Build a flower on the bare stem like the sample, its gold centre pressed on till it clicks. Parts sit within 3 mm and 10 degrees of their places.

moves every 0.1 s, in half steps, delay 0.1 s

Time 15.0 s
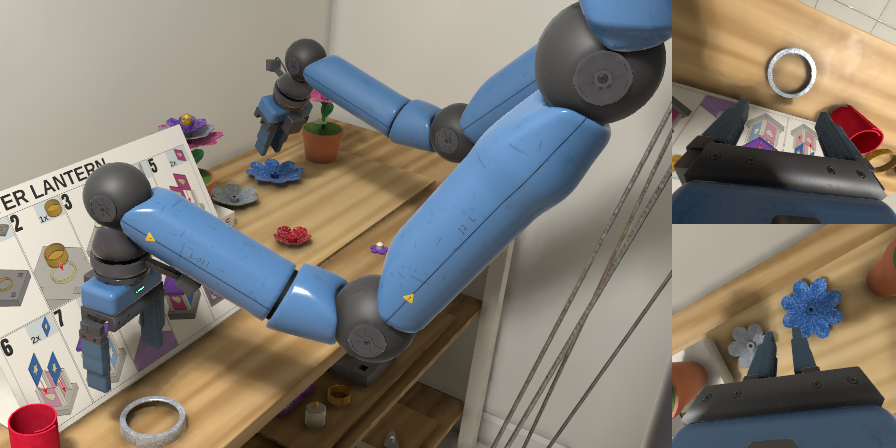C527 R474659626470589534575500566024e558618562 L445663457500600500458500409094e519630441

R454538439500486502500
R466526455500490502500
R480514477500494500500
R495504493
hold
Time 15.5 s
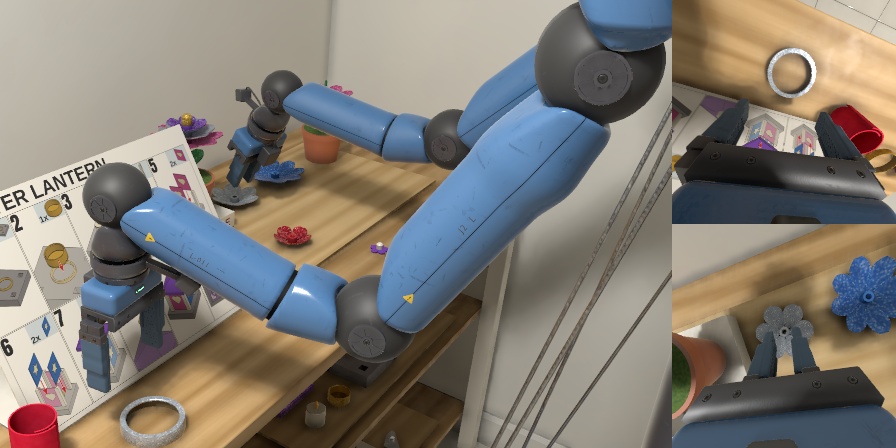C527 R463668612466588532567499574024e555618557 L445663457500600500458500409094e519630441

hold
hold
hold
R493514507
R486528513
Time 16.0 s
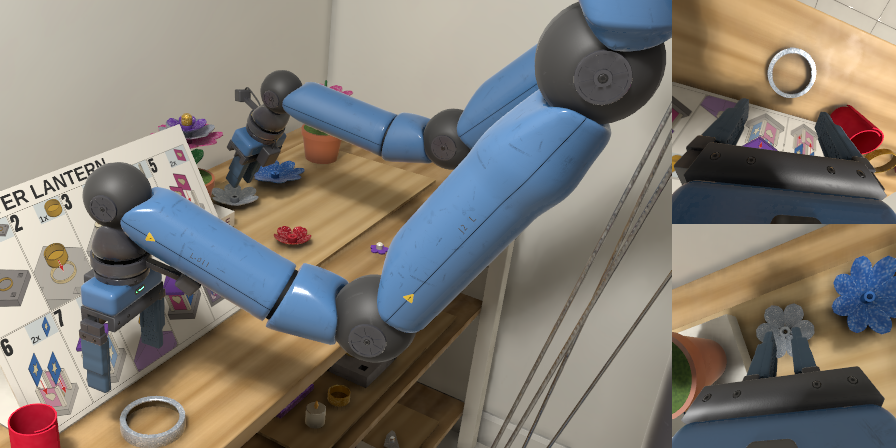C527 R463668612465588531567500574024e555618557 L445663457500600500458500409094e519630441

R486532513
R488528512
R491524508
R495518505
R500512502
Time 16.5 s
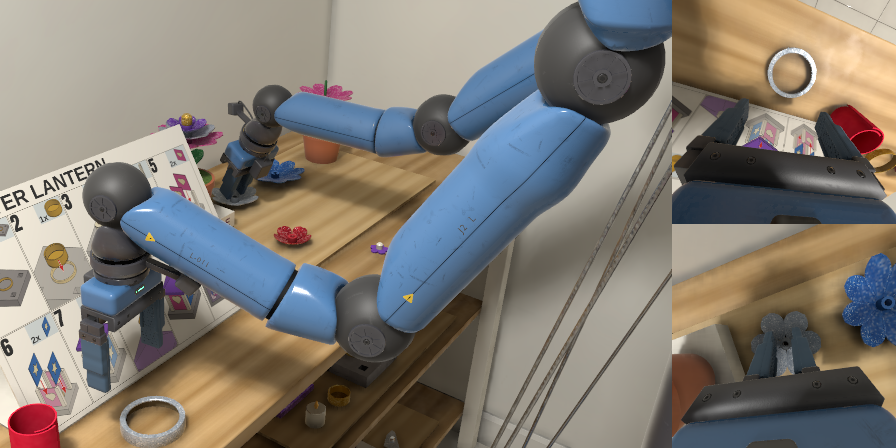C527 R460676615466589531567500574024e550614559 L445663457500600500458500409094e519630441

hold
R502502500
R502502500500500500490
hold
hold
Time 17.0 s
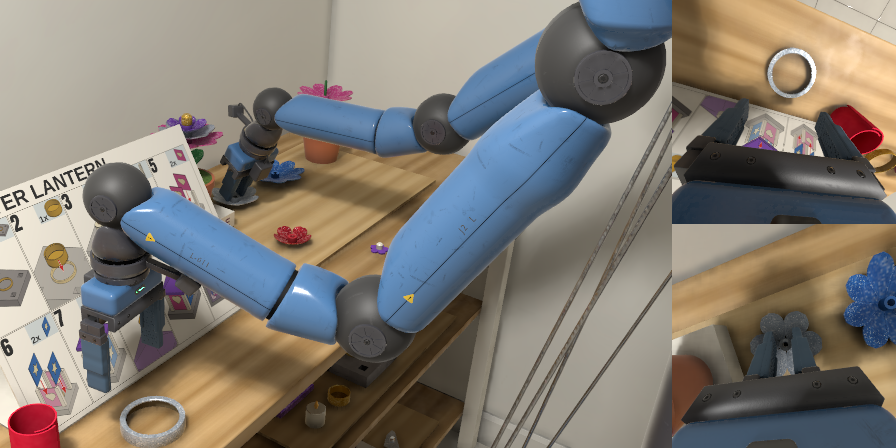C527 R460677615465588532567500574024e550613559 L445663457500600500458500409094e519630441

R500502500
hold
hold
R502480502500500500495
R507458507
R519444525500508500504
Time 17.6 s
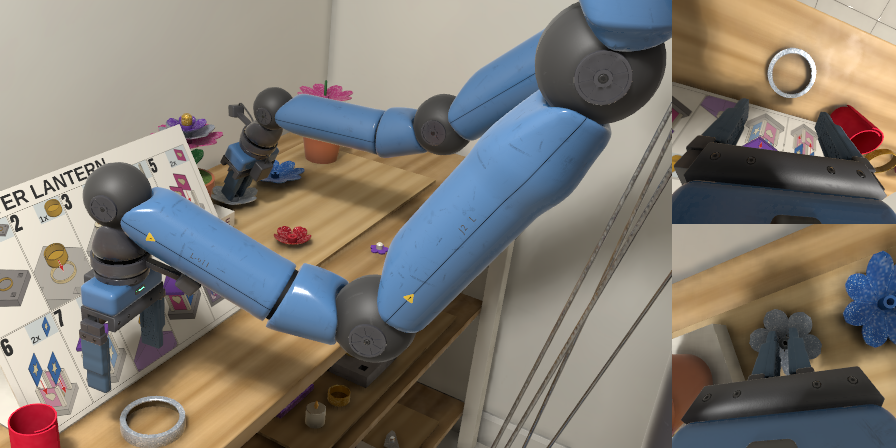C527 R460675615465588532567500574016e551614559 L445663457500600500458500409094e519630441

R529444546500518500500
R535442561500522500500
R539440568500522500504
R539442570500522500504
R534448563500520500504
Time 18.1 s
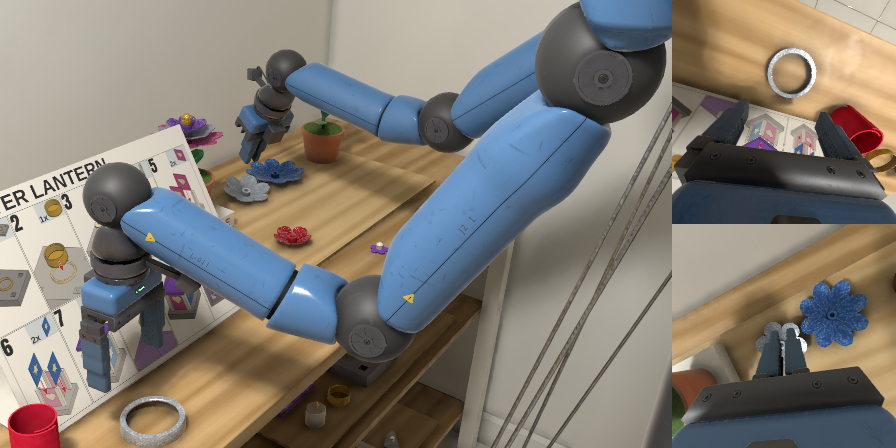C527 R468660627470588536577500564010e553614564 L445663457500600500458500409094e519630441

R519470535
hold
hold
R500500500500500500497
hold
